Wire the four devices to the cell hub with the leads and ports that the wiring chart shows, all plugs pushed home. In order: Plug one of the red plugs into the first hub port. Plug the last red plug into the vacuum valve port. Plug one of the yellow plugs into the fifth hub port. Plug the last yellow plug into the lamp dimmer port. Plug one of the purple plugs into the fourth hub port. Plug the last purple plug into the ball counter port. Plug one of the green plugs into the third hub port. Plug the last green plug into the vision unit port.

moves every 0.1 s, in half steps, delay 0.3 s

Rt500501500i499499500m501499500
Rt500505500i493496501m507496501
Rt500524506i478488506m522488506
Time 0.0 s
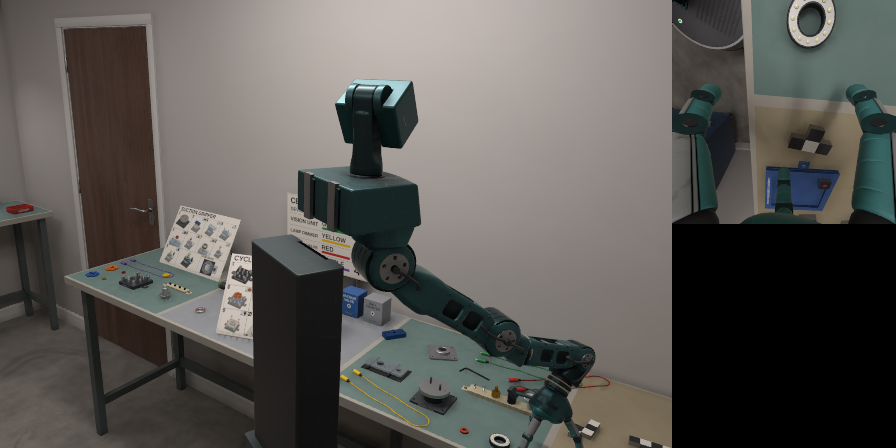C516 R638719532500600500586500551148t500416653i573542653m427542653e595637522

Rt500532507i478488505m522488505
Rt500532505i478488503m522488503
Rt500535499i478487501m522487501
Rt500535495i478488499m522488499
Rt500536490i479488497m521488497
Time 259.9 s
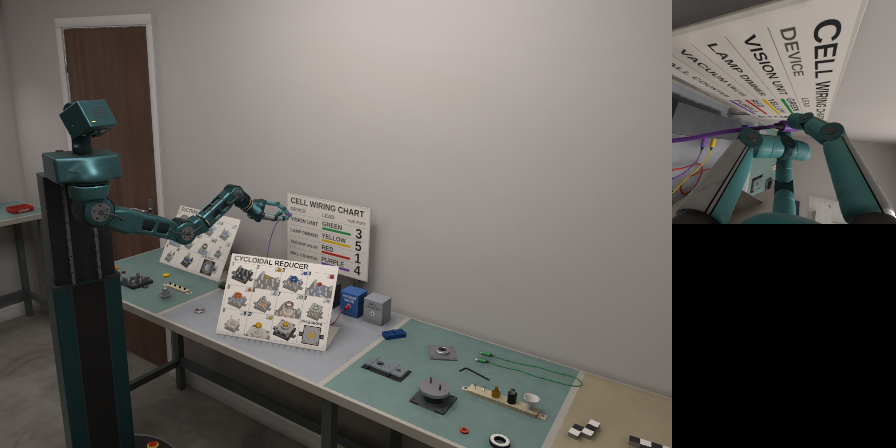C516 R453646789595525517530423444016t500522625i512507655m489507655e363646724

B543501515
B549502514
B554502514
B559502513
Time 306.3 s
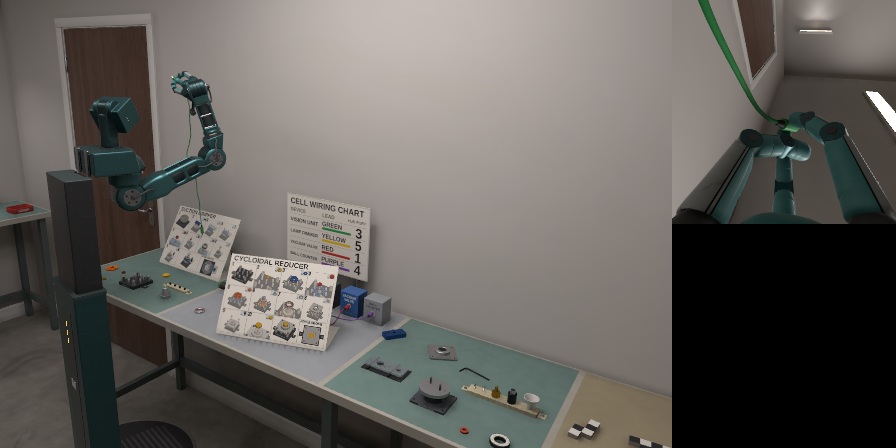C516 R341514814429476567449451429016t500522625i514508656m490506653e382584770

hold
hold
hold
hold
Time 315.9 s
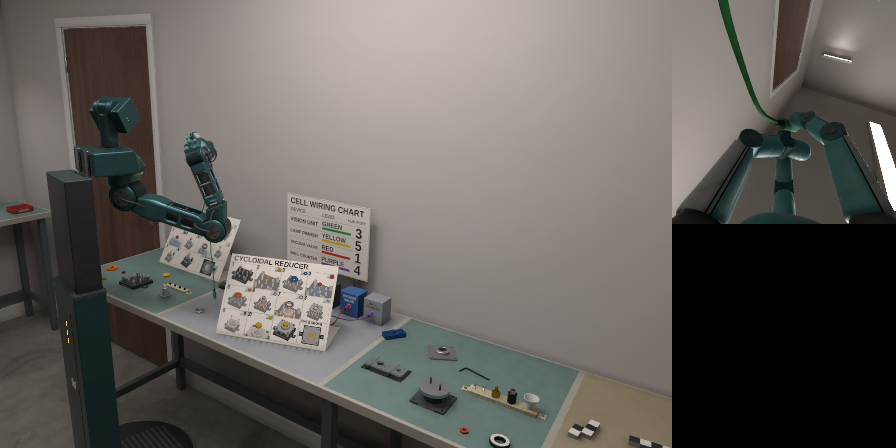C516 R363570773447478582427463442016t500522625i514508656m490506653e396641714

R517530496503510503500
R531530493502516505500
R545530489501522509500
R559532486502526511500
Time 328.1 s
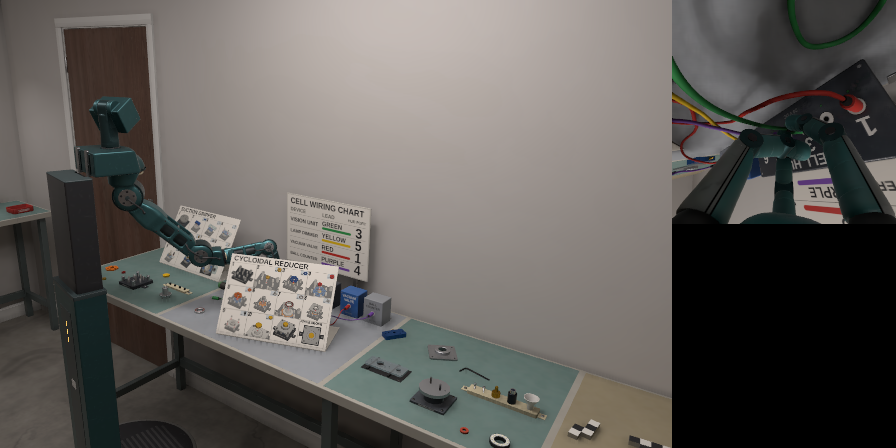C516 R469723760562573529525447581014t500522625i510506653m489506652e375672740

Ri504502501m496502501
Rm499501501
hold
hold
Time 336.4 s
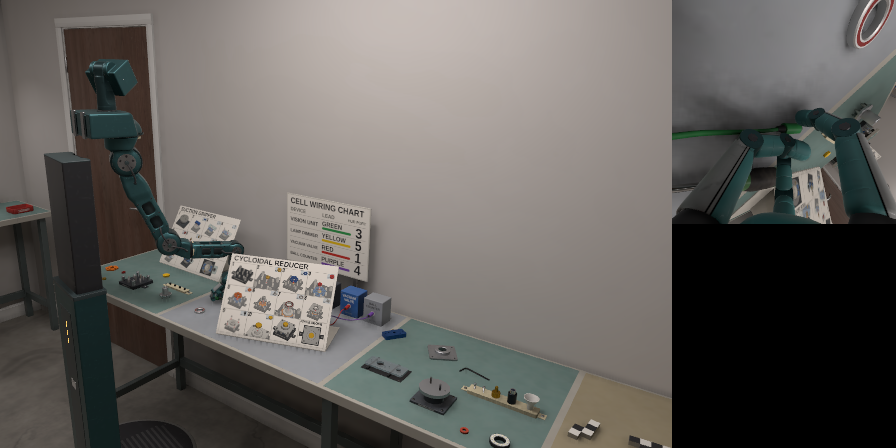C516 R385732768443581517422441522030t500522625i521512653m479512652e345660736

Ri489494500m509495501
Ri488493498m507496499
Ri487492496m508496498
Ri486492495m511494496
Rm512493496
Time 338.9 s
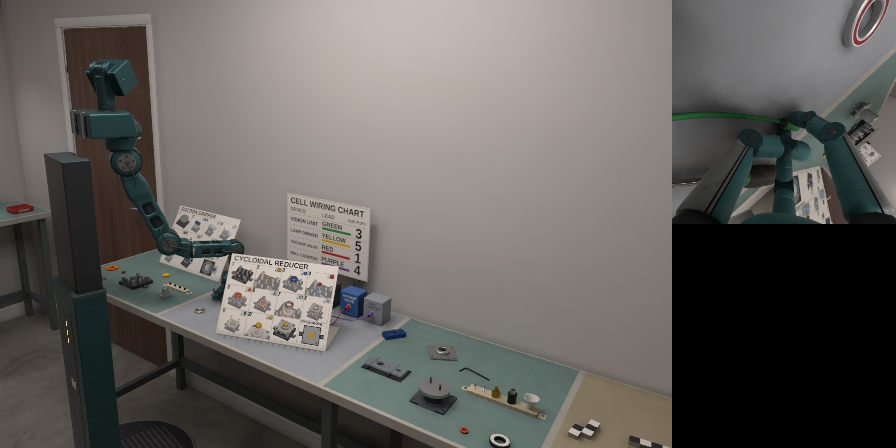C516 R384731768443581517423441523016t500522625i515509657m492505653e345660735

R500482500500502500500
R499478504501510496500
R497476507503522493500
R496468509504536489500
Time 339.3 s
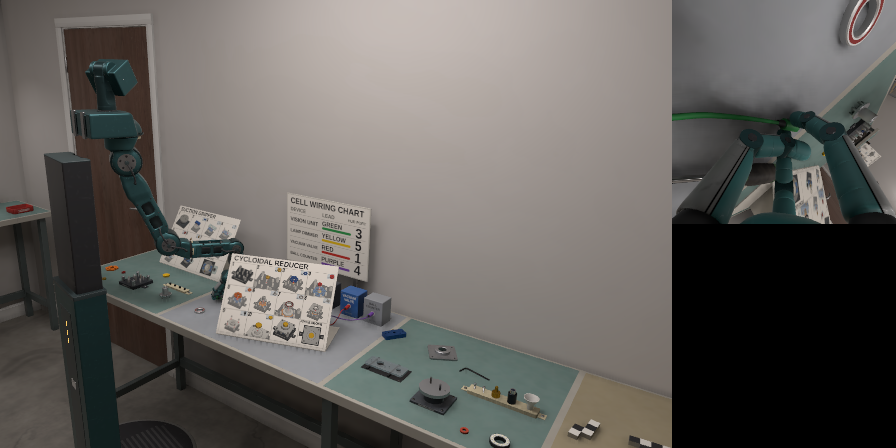C516 R384729768443581517422441523017t500522625i514508656m490506652e344661735

R500458511508548486500
R500446511513556483500
R501438509516562480500
R499432504516562480500
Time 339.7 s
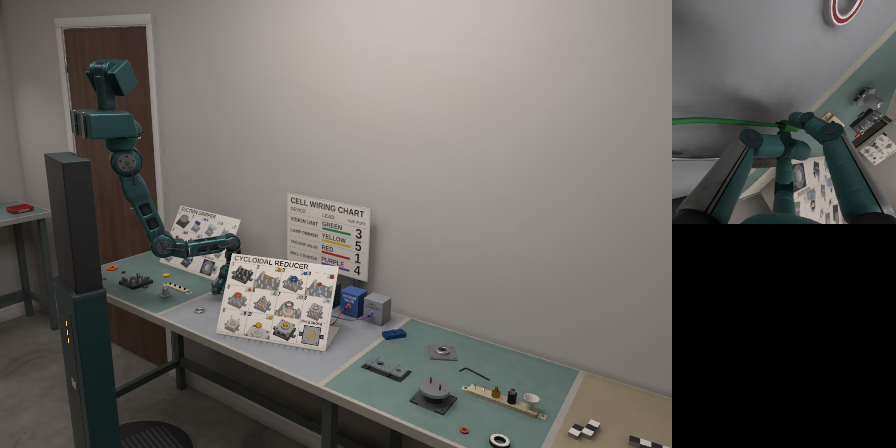C516 R385723770454584529424446536017t500522625i513508656m489506652e336663732

R497430497517560483500
R496436494518552488500
R495446492516544491500
R497466492511528494500
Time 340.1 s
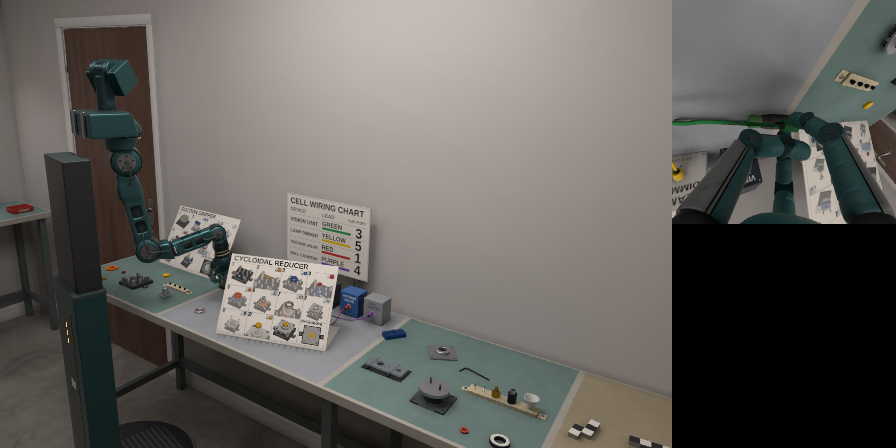C516 R385707772489583555441450564017t500522625i513508656m489506652e323666726

R499486497505512498500
R502498501
hold
hold
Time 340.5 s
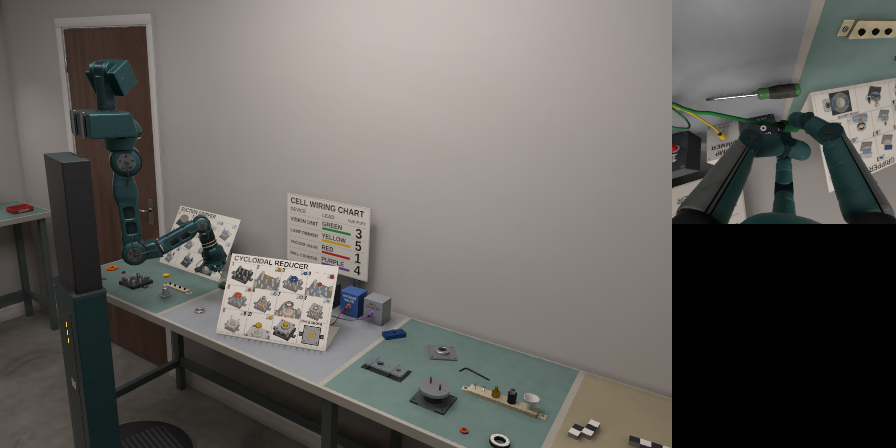C516 R385699770506578562453447571017t500522625i513508656m489506652e316666723

hold
hold
hold
hold
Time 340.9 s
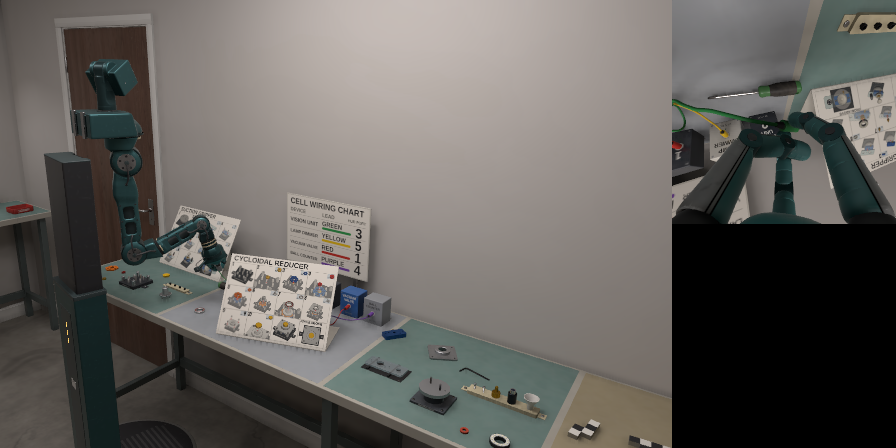C516 R385699771506578562454447571017t500522625i513508656m489506652e317666723

hold
hold
hold
hold
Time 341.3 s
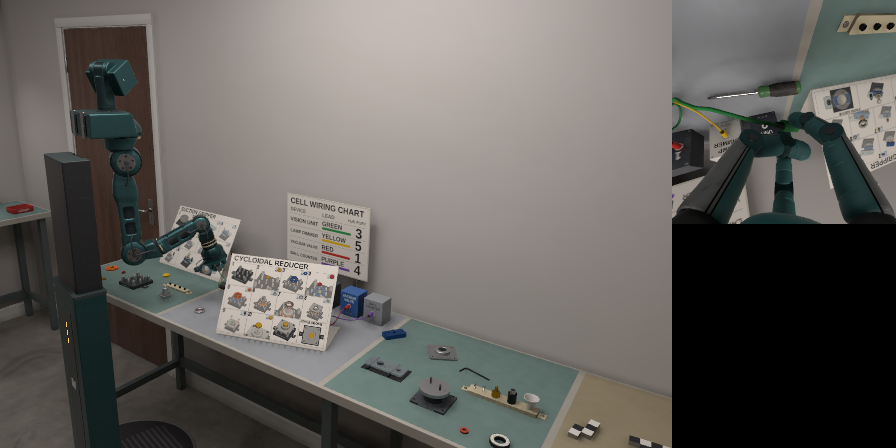C516 R385699771506578562454447571017t500522625i513508656m489506652e317666723

hold
hold
hold
R510508513500512504500
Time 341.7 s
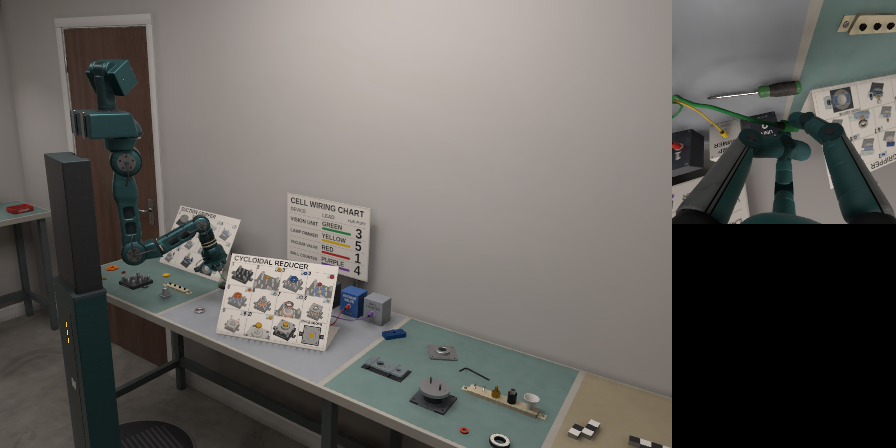C516 R385699771506578562454447571017t500522625i513508656m489506652e317666723

R522516528502526507500
R531522542503536510500
R537524549505544510500
R542524557503548510500
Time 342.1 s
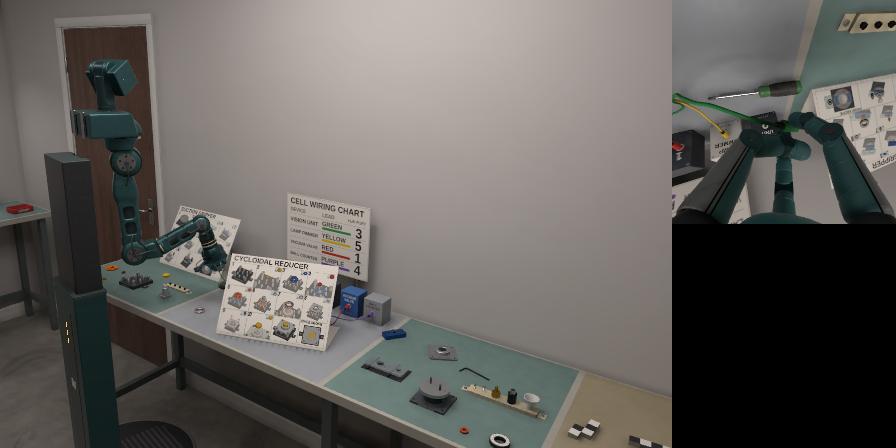C516 R387701773509578562462445574017t500522625i513508656m489506652e319666724

R543522561502552507500
R542520563500552504500
R538516562499552502500
R534512556499550502500
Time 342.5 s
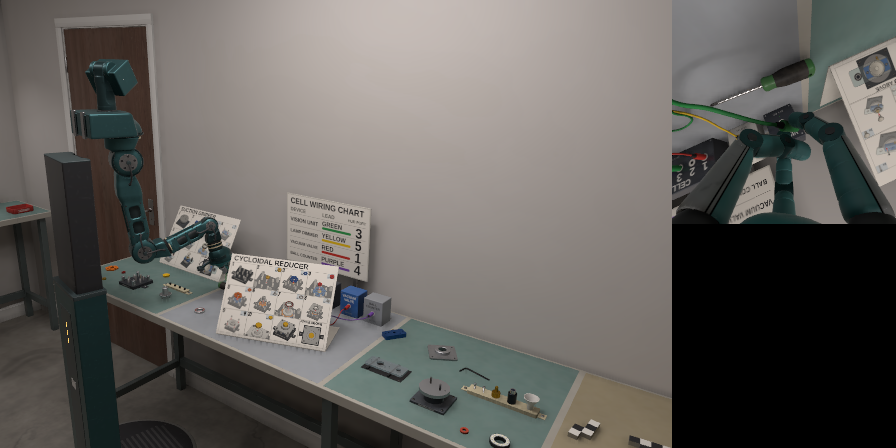C516 R395706783522578559488442581017t500522625i513508656m489506652e327665730

R527510547498548499500
R521508536497540497500
R516504525497532497500
R508502512498518499500
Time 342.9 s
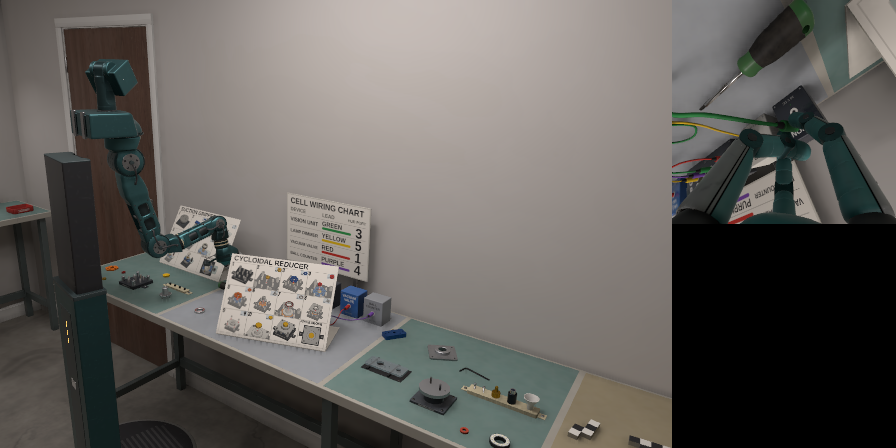C516 R404709795541578547519442579017t500522625i513508656m489506652e335662740

R503500503500506500500
hold
hold
R502506501500498500500
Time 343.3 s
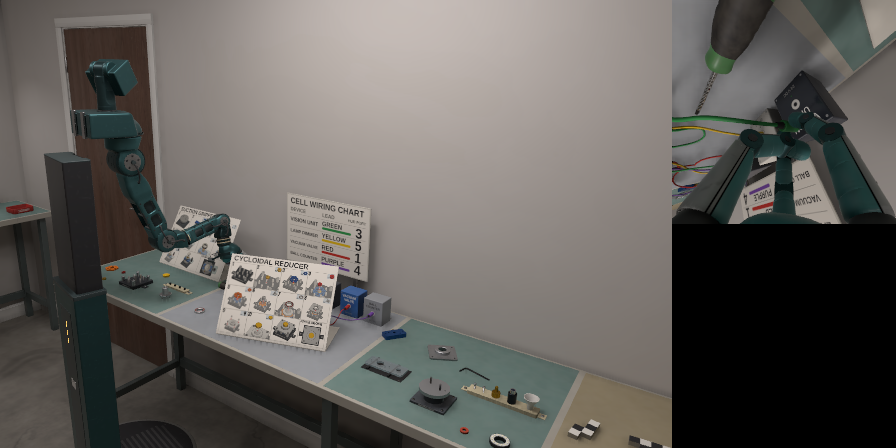C516 R407710799550578536533444576017t500522625i513508656m489506652e338660745

R503514503500494500500
R506524507500490500500
R508532507500486500500
R509536505500486500500
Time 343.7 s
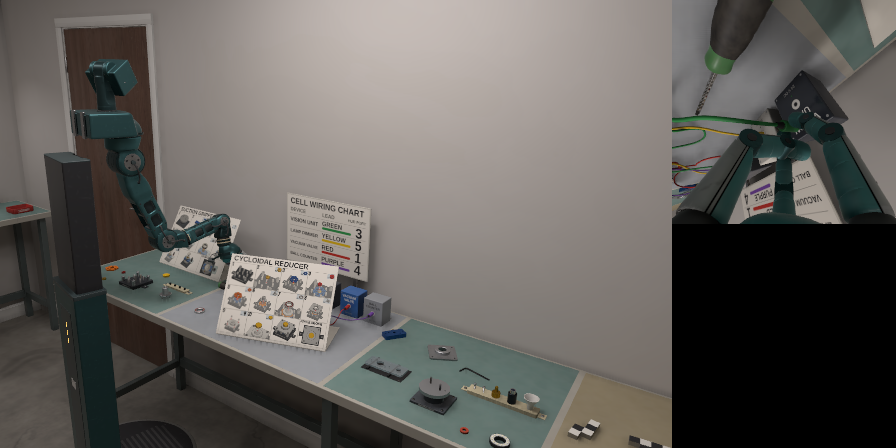C516 R407711800550578538532443576017t500522625i513508656m489506652e338660745

R509534505500488500500
R506528507500492500500
R504518506500496500500
R505510504500498500500
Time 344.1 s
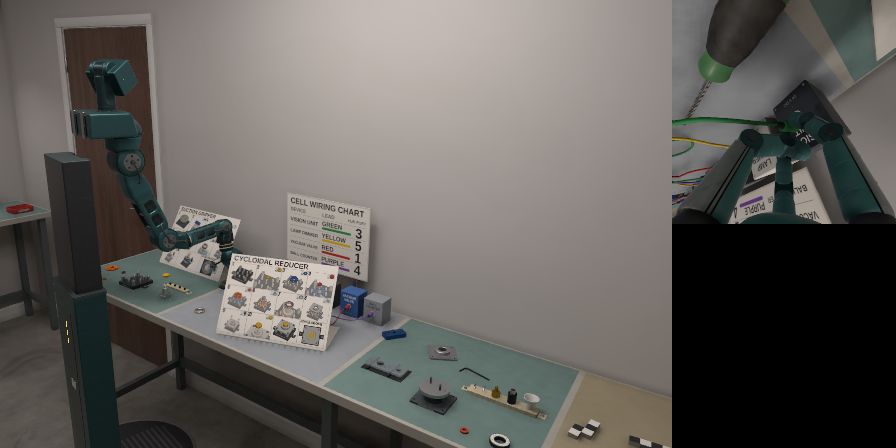C516 R408718801546578542525443578017t500522625i513508656m489506652e339660745

R503504503
hold
hold
hold
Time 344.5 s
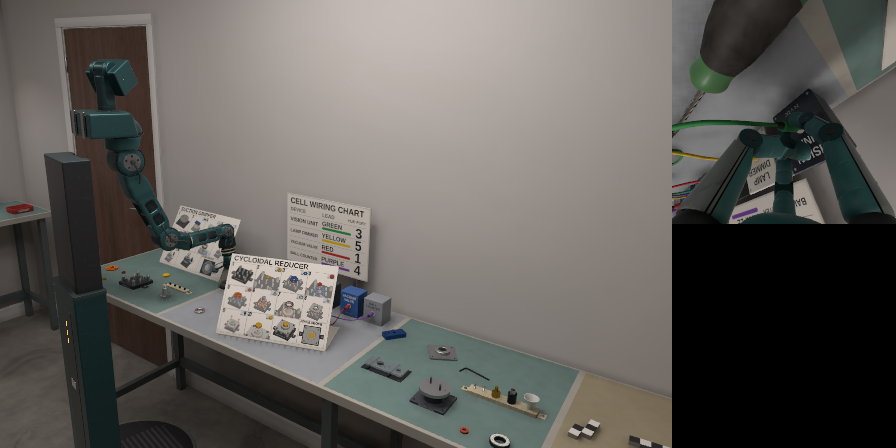C516 R410721802545578543523443579017t500522625i513508656m489506652e341659746

R503498503
R504498506
R507500509
R506500511
R506500511
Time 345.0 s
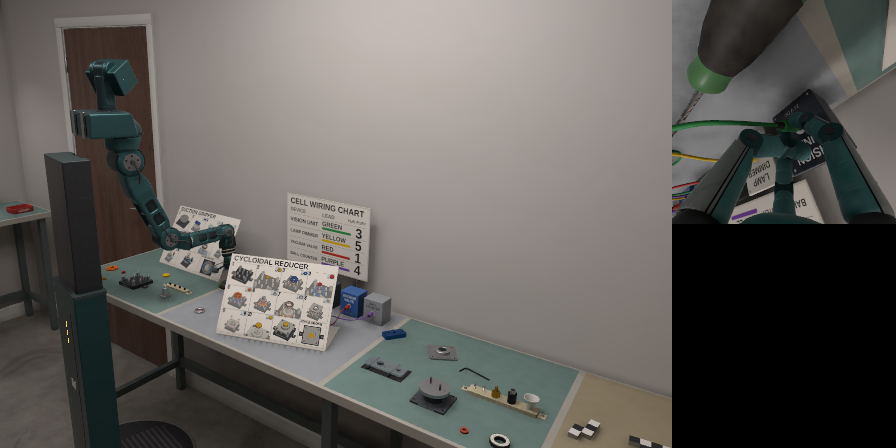C516 R410721803545578543523443579017t500522625i513508656m489506652e341659747

R506498511
hold
hold
hold
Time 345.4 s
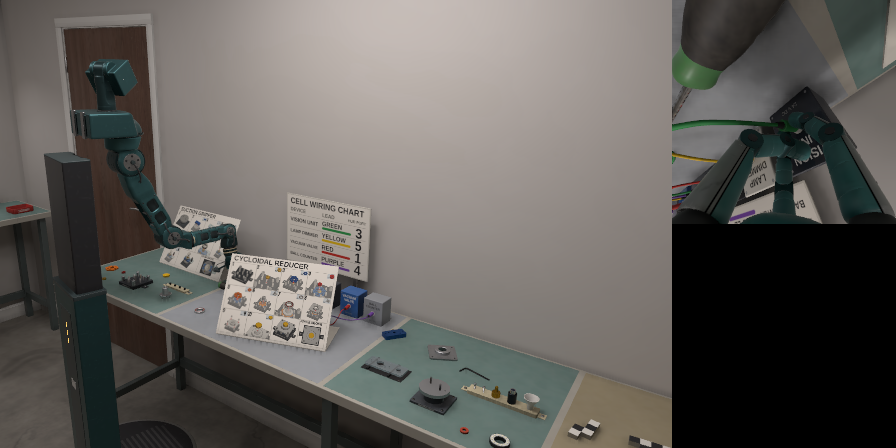C516 R411721804545579543523444579017t500522625i513508656m489506652e343658748

hold
Ri506504501m494503500
Ri511506501m490506500
Ri509505500m491505499
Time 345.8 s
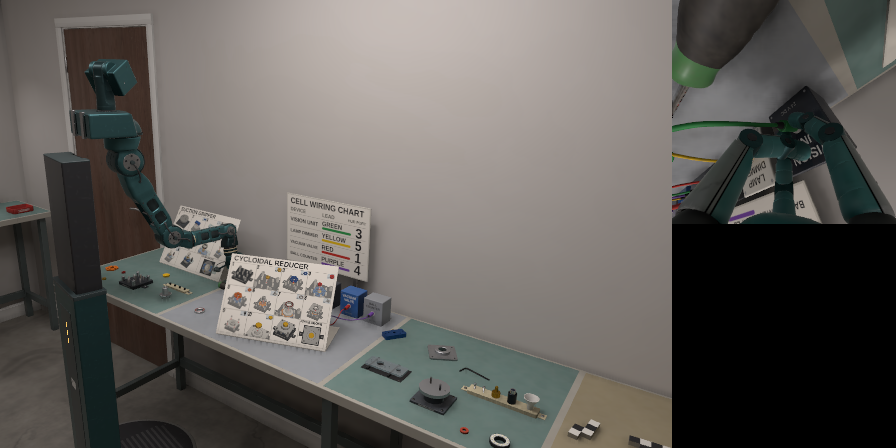C516 R411721804545579543523444579017t500522625i513507656m489506652e343658748

Ri507504499m493504500
Ri501501498m500500501
Ri499499497m502499501
Rm503498501
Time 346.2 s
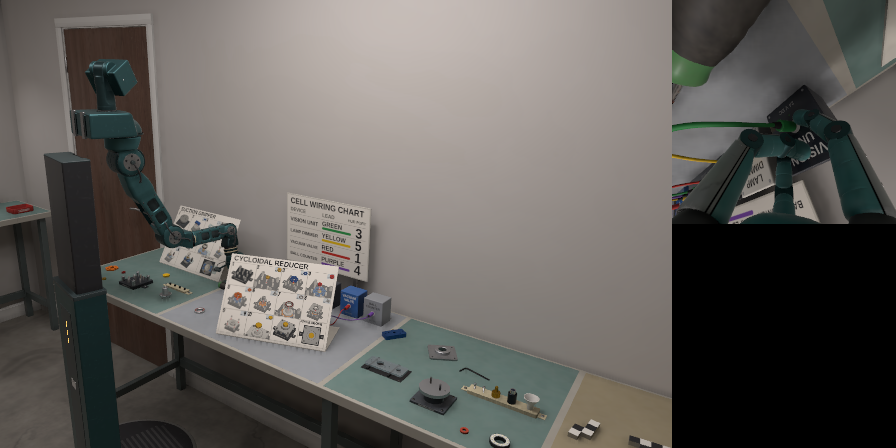C516 R412721805545578543523443579029t500522625i521512656m481511651e343658749

hold
Ri500500499
hold
hold
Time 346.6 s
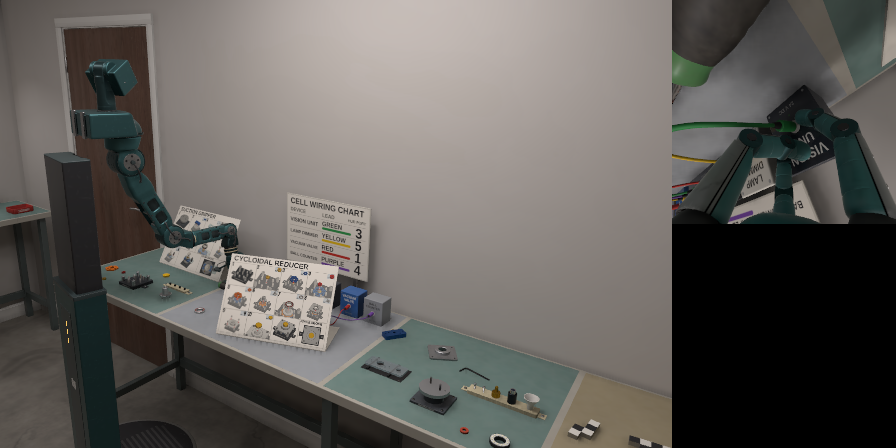C516 R412721805545578543523443579027t500522625i520512653m482510653e343658749

R495500496500504500500
R491502490500508500500
R487504484500514500500
R484506481500516500500
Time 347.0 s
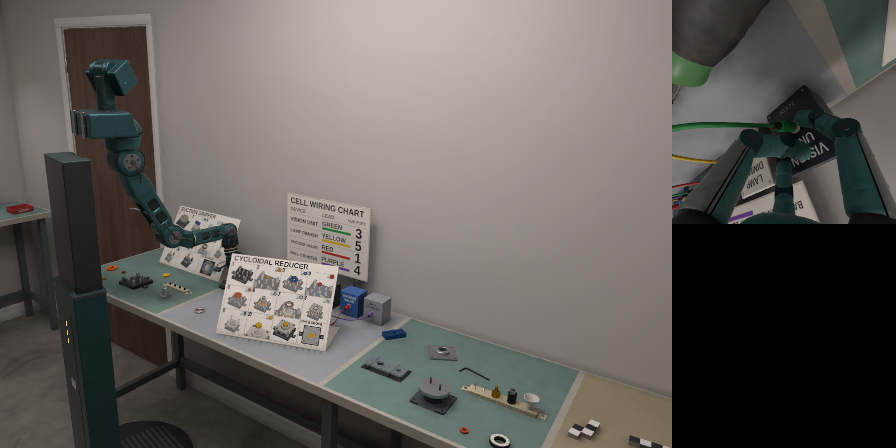C516 R412721805545578543523443579027t500522625i520512653m483510653e343658749

R487504484500514500500
R490504487500510500500
R496500494500506500500
hold
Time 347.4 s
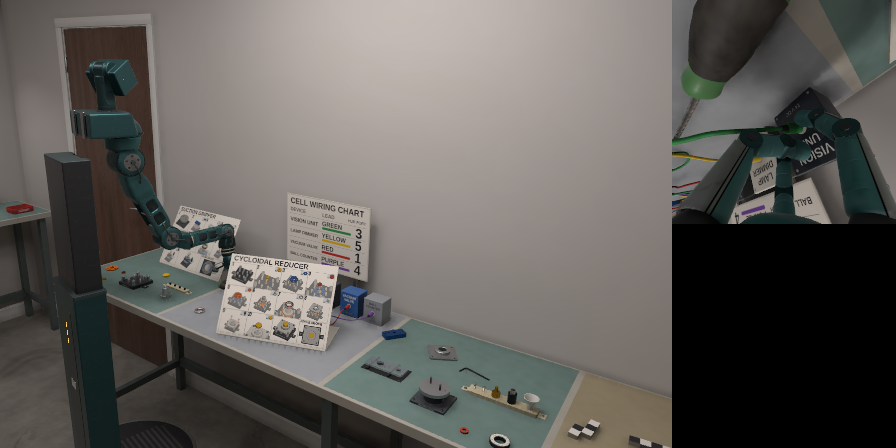C516 R408722801549578538532443576027t500522625i520512653m483510653e340659746

R500500500
hold
hold
Ri491495500m508495500
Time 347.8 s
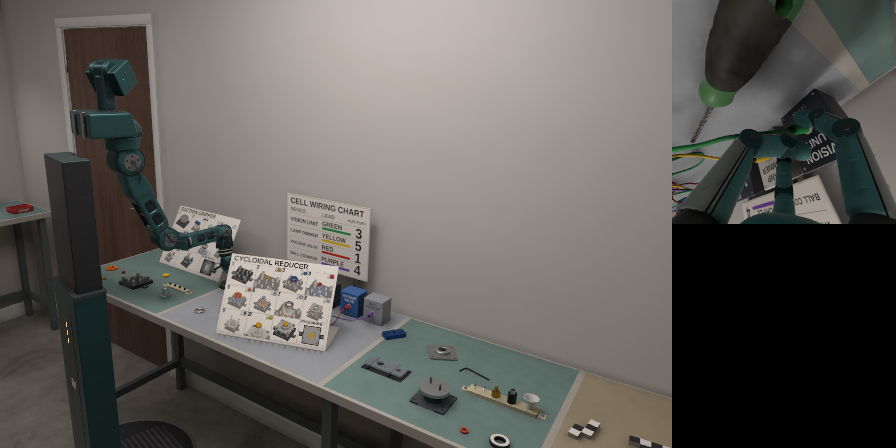C516 R408722801550578536534443575027t500522625i520512653m483510653e339660746

Ri491495501
Ri490494500
hold
hold
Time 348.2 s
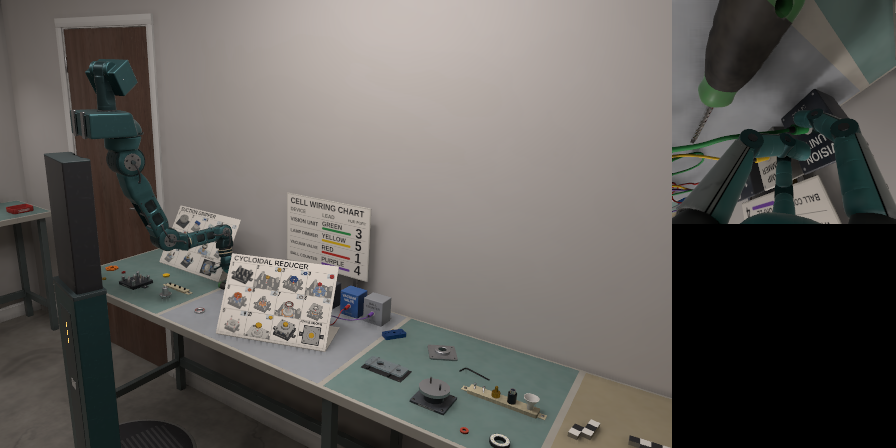C516 R408722801550578536534443575020t500522625i515509653m487507653e339660746

Ri496498499m502499499
Ri495497498m503498499
Ri493496497m504498498
Ri493496496m505497497
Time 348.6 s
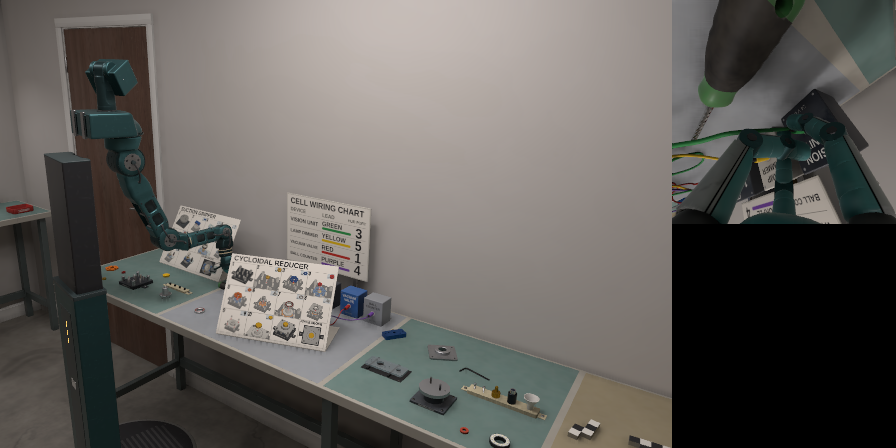C516 R408722801550578536534443575014t500522625i511506653m490506653e339660746

Ri492495496m506497497
Ri492495495
hold
R500500500
R504500506
R508500514
R511496517
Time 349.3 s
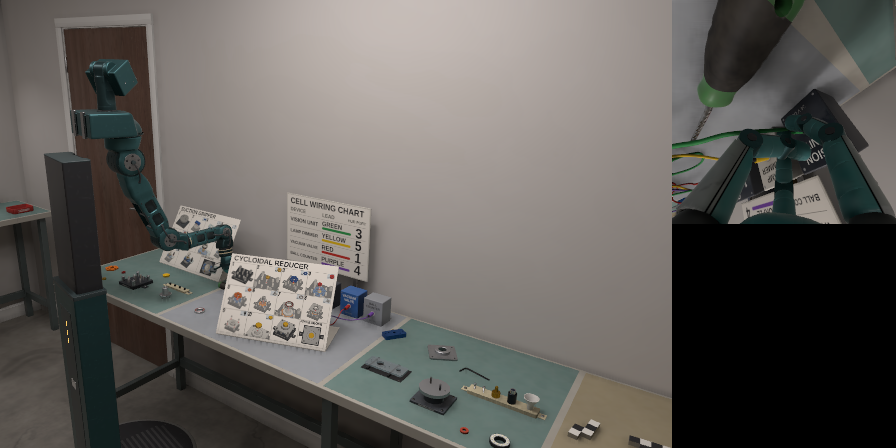C516 R408722801550578536534443575013t500522625i509505653m490506653e339660746

R512494518i501500500m501499500
R514496520
R515496523m502499500
R512496520i499499500m502499499
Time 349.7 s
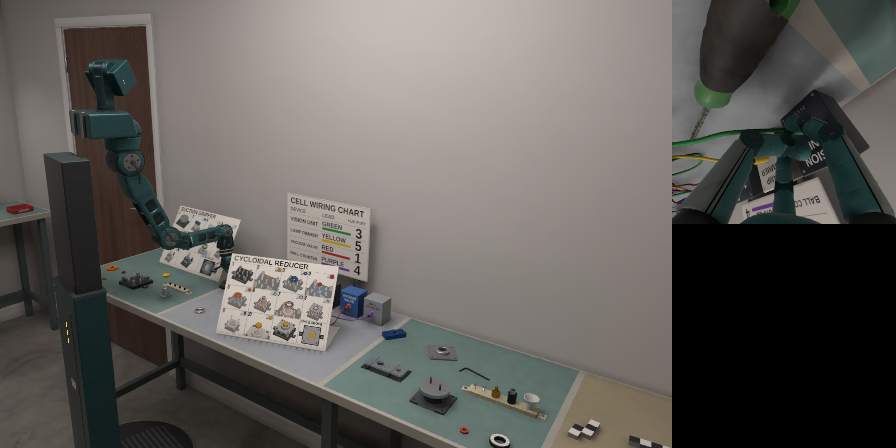C516 R409722801550579536534444576012t500522625i509505652m491505653e341659748

R512494518i497498500m502499499
Ri495497500
R509496516
R509496516
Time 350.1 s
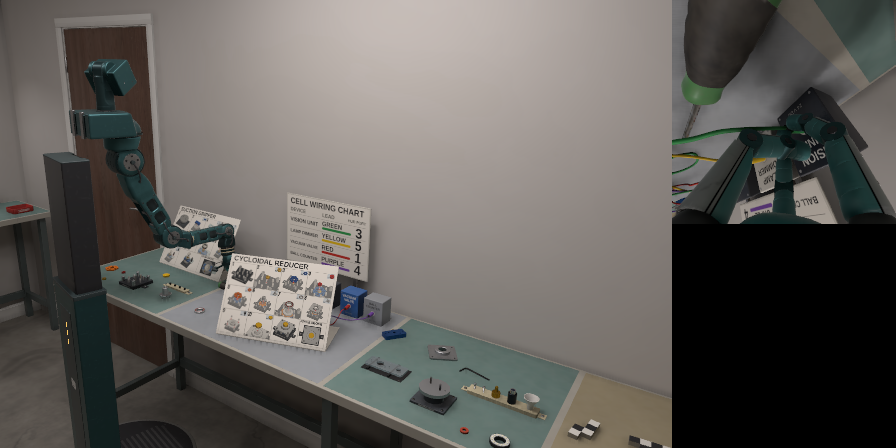C516 R410722803550579535534444576013t500522625i510506653m491505653e342658749

hold
hold
R511498517
hold
R512500518
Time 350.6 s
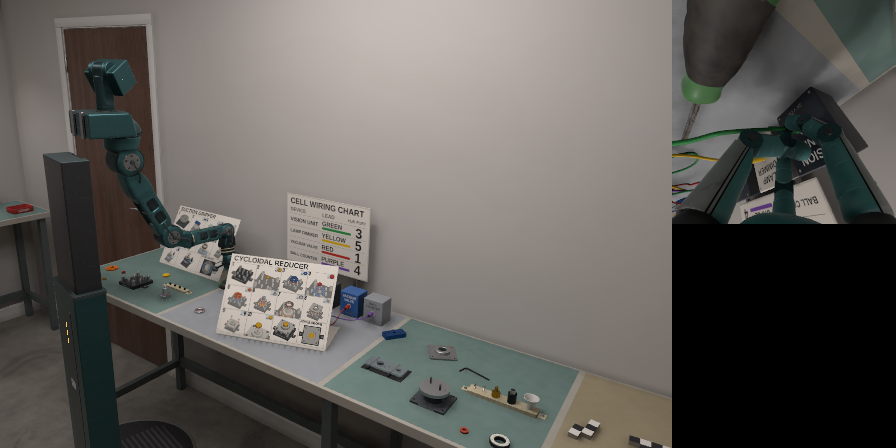C516 R409722803550579535535445576013t500522625i509505654m490506653e342658749

Ri500500498m502499499
R511498517i501500497m504498498
R508500512i502501498m505497498
R504500506i500500498m505497498
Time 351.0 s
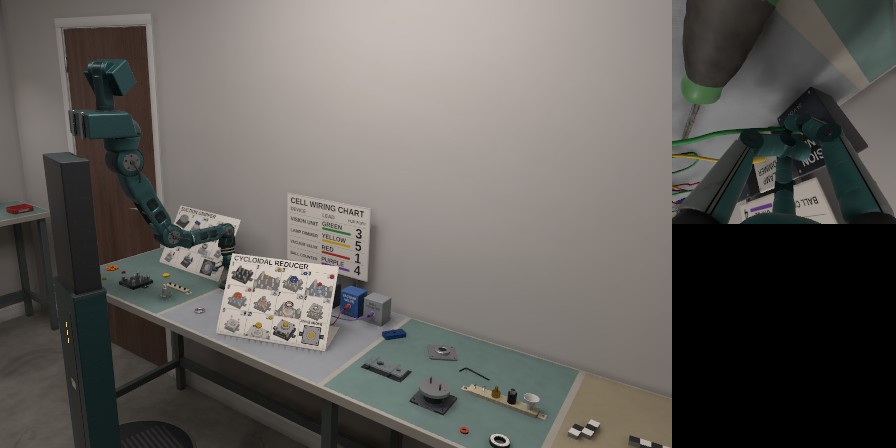C516 R410722803550579535535444576013t500522625i509505653m490506653e342658749

R498500499i498499499m505497498
R493502495i496498500
R493502495
Ri496498501m501500500
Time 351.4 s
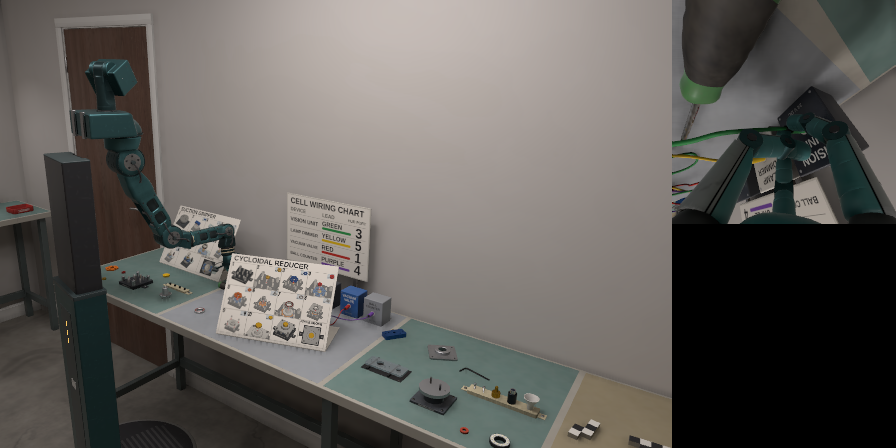C516 R410722803550579536534444575014t500522625i511507652m491505653e341658748

Ri494497500
Ri493496499m502499499
Ri492495497m503498498
Ri492496495m505497496
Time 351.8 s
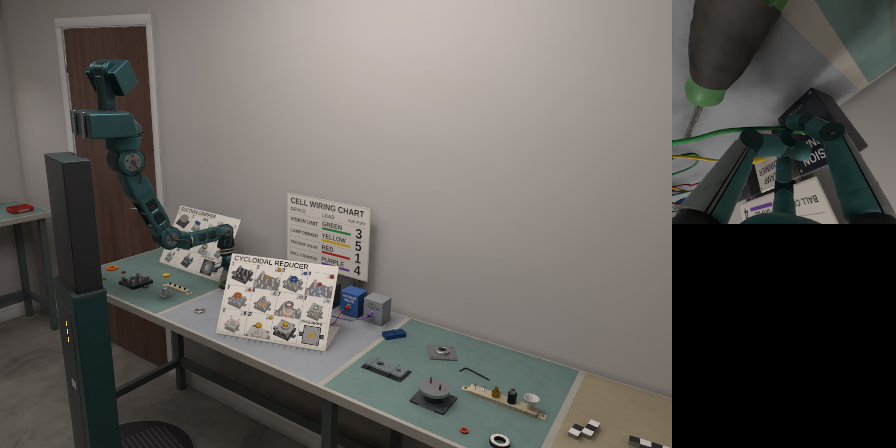C516 R409722802550578537534443575014t500522625i510506654m490506654e340659747

Ri509505500m491505499
R501500498i509505500
Ri509505500m491505499
Ri509505500m493504501
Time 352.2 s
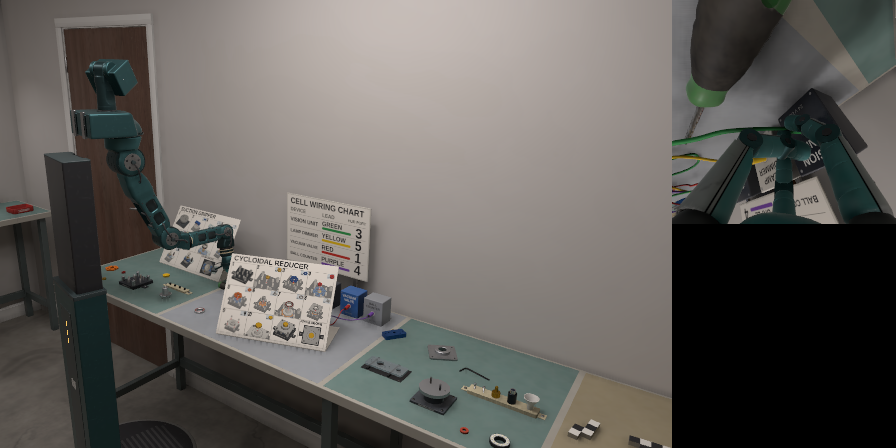C516 R409722802550578536534443575014t500522625i509505653m488507653e340659747

Ri505503500m497502501
Ri503502500m499500501
Ri501500499
Rm501499499
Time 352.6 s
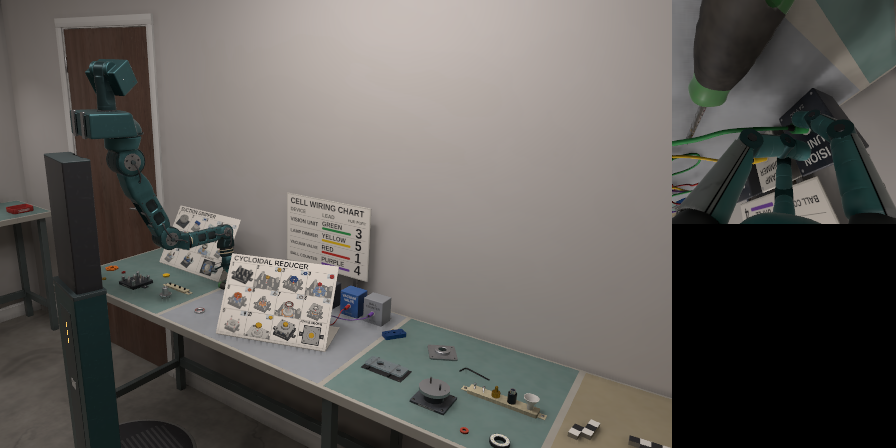C516 R409722802550578536534443575029t500522625i520511654m479512653e340659747

hold
hold
R498496499
R496490499
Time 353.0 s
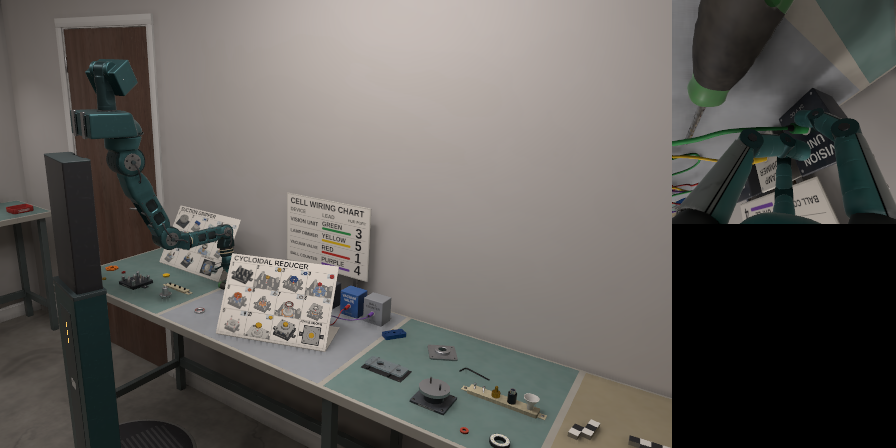C516 R409722802550578536534443575029t500522625i520512653m480512652e340659747

R493482495501500498500
R491472490503502497500
R488460482506504496500
R485450473508506495500
R484442464512506492500
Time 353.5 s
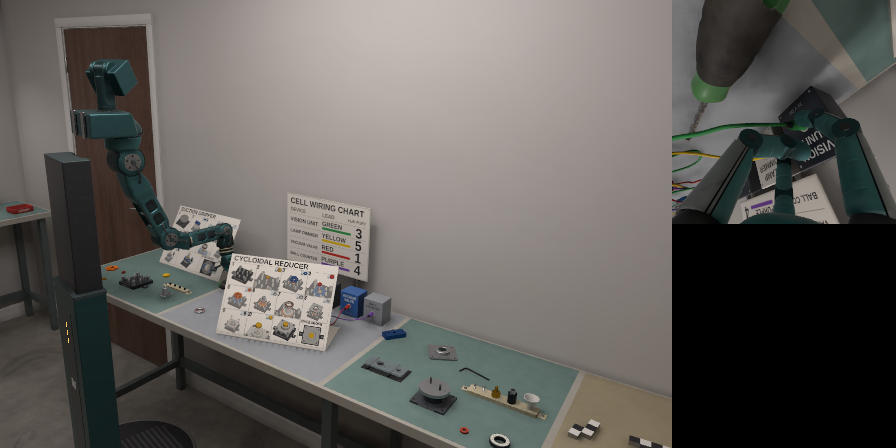C516 R408720801551578537533443575029t500522625i520512653m480512652e338660745

R484438457515508489500
R484442457515508489500
R487450463514506491500
R490464475509504493500
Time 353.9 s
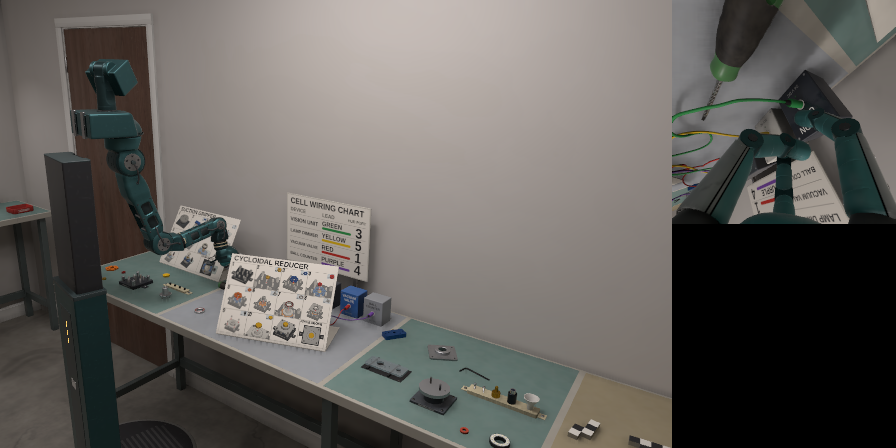C516 R405708795556572540533436569029t500522625i520512653m480512652e331664737

R495478485506502496500
R498490493
hold
hold
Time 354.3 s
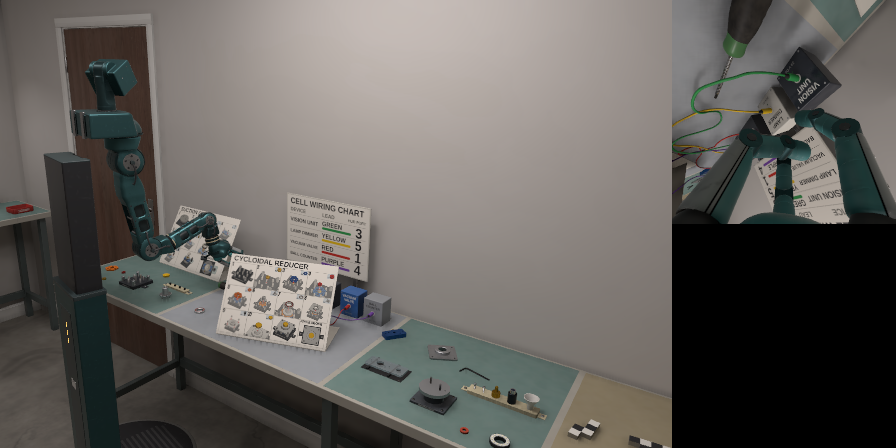C516 R402699788562565543532428562029t500522625i520512653m480512652e325665731

hold
hold
R497494497501502498500t500462526i498499500m502499500
R495486490503502497500t500455527i503502500m497502500
R492474482506504496500t500458521i508504500m492505500
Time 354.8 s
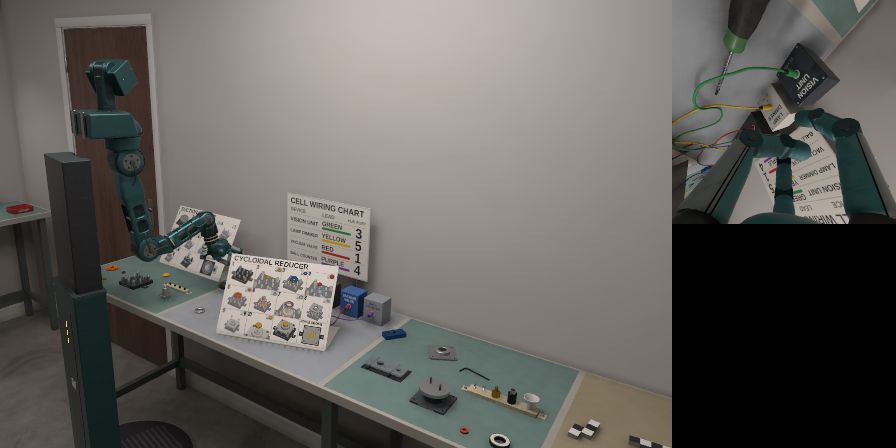C516 R402698788562565544532428562029t500522625i520512653m480512652e325665731

R489464474509504493500t500467507i513507500m487507500
R488458470510504491500t500475502i515509500m485509500
R488460470509504493500
R489468479507504494500t500491500m493504500
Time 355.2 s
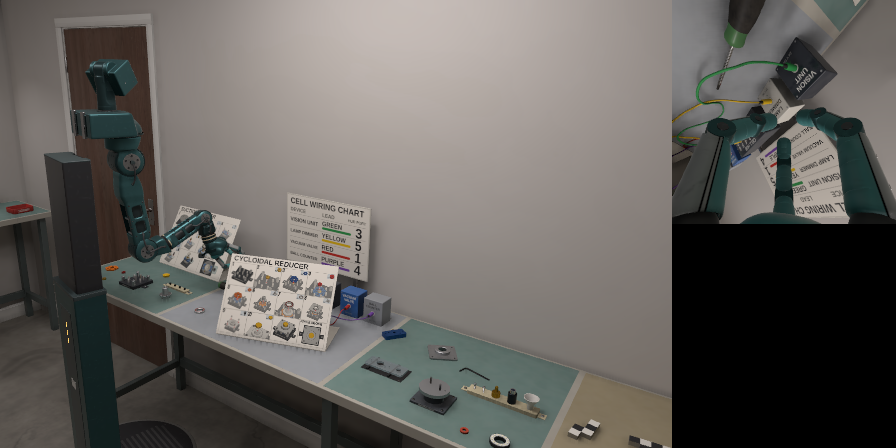C516 R401693784566561545531424558040t500475651i526515653m474515652e322666727

R492480486
R498490495503502499500
hold
hold
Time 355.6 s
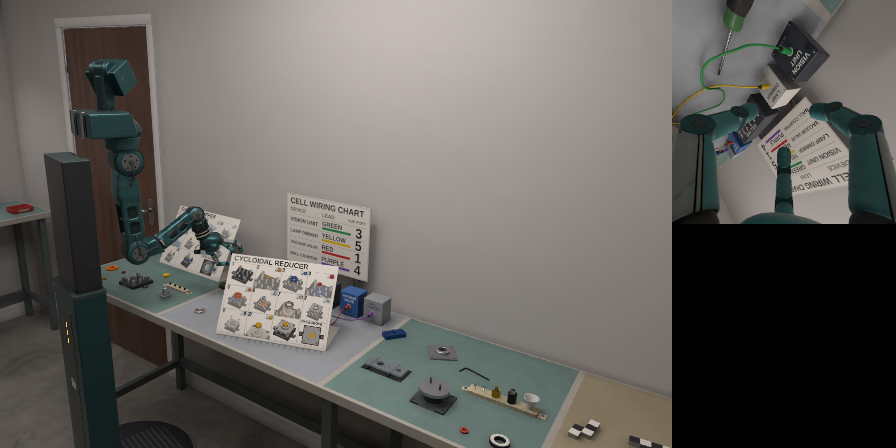C516 R398686779569556546529420553069t500457652i537521653m463521652e317666724

hold
hold
hold
hold
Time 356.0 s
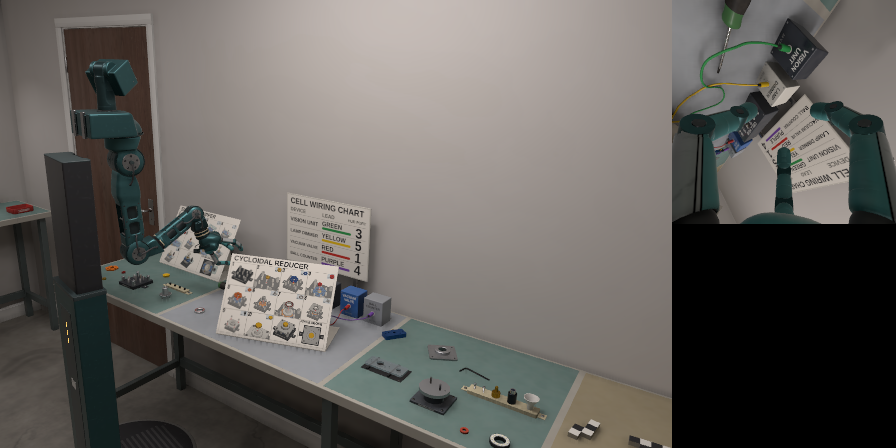C516 R399685779569555546529420553069t500457652i537521653m463521652e317666724

hold
hold
hold
hold
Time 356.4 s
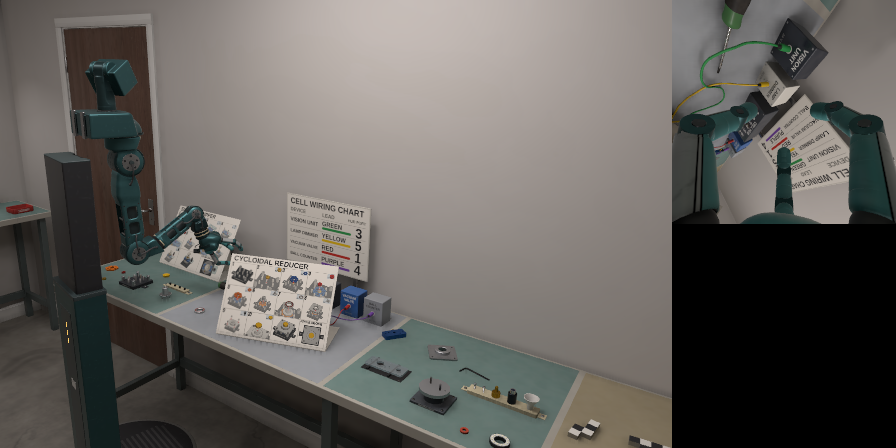C516 R399685779569555546529420553069t500457652i537521653m463521652e317666724

hold
hold
hold
hold
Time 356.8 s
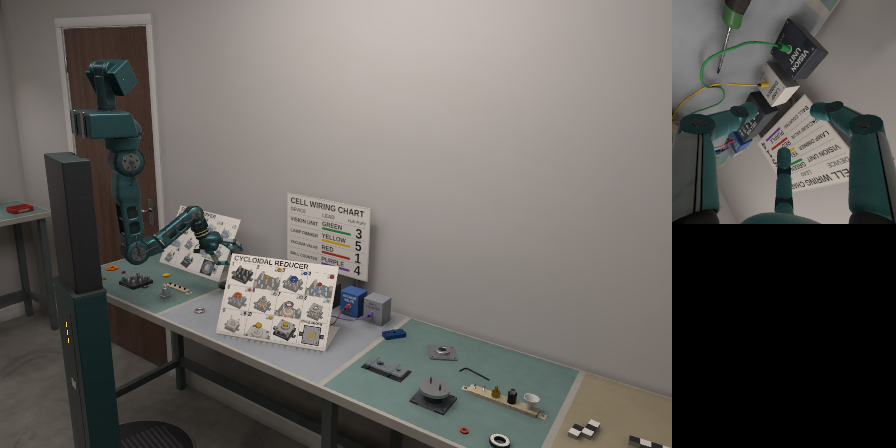C516 R399685779569555546529420553069t500457652i537521653m463521652e317666724

done
